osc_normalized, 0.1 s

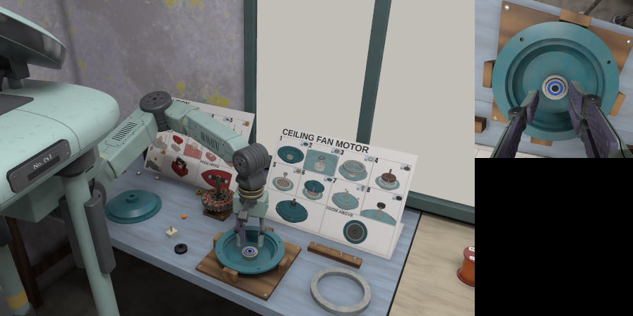R 420 -381 857, 0 0 -100, -2 100 0, 41. Base. Camera -411 -629 1569, 84 28 -47, 31 -95 -2

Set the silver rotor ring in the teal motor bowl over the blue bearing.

[-0.041, -0.110, 0.023, 0.000, -0.001, -0.102, 0.34, 0.000, 0.000, 0.000]
